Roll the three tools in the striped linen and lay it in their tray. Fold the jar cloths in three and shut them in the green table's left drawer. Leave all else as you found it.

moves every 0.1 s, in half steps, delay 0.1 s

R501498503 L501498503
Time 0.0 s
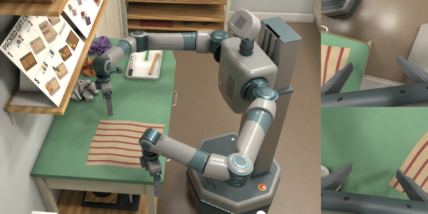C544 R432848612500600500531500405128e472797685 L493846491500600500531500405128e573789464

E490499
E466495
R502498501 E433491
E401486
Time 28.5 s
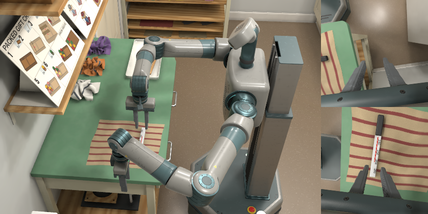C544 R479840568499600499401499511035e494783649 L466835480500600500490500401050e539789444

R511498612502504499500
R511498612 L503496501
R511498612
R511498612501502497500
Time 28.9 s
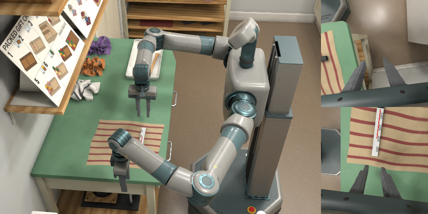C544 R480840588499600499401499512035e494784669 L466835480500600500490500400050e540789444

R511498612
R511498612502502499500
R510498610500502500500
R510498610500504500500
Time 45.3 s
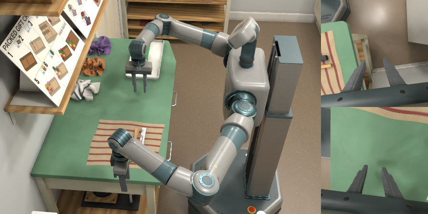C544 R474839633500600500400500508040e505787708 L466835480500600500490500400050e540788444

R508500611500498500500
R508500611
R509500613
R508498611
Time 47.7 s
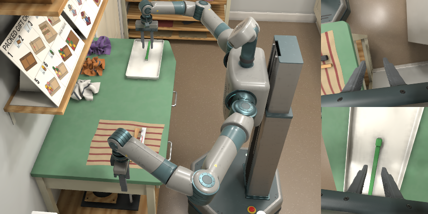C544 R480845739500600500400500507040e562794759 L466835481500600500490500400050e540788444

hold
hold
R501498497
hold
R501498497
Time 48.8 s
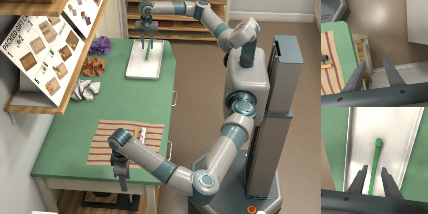C544 R480846739500600500400500507040e562795759 L466835480500600500490500400050e540788444

R502528504
R502528504
R502522504
R504518503500502500500
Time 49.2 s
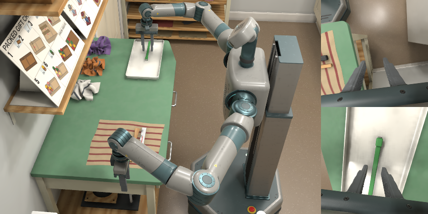C544 R480851739500600500400500507040e562796759 L466835481500600500490500400050e540788444

hold
hold
R500498500
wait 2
R502498499500500500496
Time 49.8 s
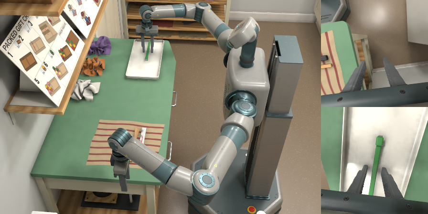C544 R480854740500600500400500508040e563797759 L466835480500600500490500400050e540788444

hold
hold
R502498499500500500496
hold
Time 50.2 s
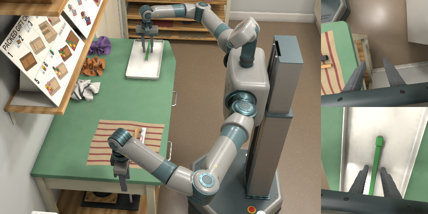C544 R480854740500600500400500508032e563797759 L466835480500600500490500400050e540788444

R502498499500500500496
hold
R500498500500500500496
hold
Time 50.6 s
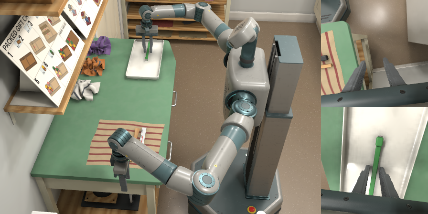C544 R480854740500600500400500508024e563797759 L466835480500600500490500400050e540788444

R503498501500500500496
R503498501e500496500
R503498501501500502496e500496500
Re498492501
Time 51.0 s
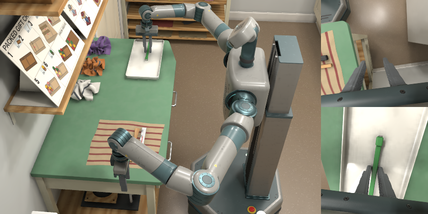C544 R480854740501600500400501508016e562797759 L466835481500600500490500400050e540788444

R502498499500500500496
hold
R502498499500500500496
hold
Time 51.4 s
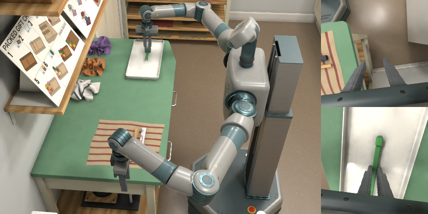C544 R480854740500600500400500508013e563796759 L466835480500600500490500400050e540789444

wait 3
R502486499
R502470499
R503450496
R503436488
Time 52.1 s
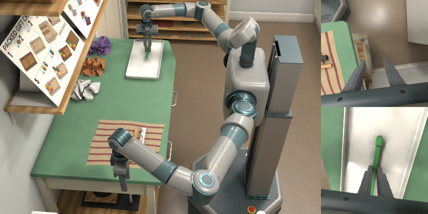C544 R480852740500600500400500508013e563795759 L466835481500600500490500400050e540788444

R504432461
R501440433
R501460409
R501478395
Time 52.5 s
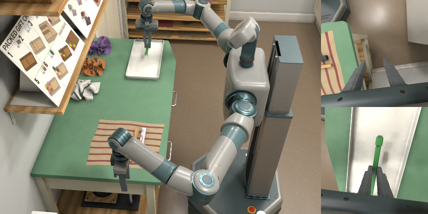C544 R481841734500600500400500508013e560792758 L466835481500600500490500400050e540788444

R502490391
R501496389497500499500
R501498389
R501498389e446494470
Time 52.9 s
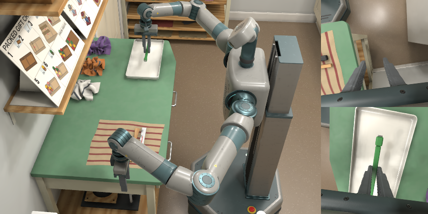C544 R480838714500600501400500508013e552791755 L466835480500600500490500400050e540788444

R501498389
R501498389
R501498389
R501498389
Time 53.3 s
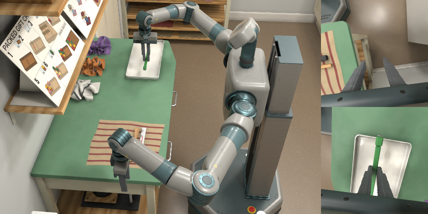C544 R480838694500600500400500508013e542790749 L466835480500600500490500400050e540789444

R501498389
R501498389
R502498391
R502498391e434490436
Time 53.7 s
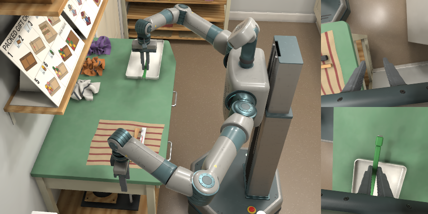C544 R480838674500600500400500508013e530790739 L466835480500600500490500400050e540789444

R502496391e434490430
R502496391e436488426
R502498391498502501500
R501500389
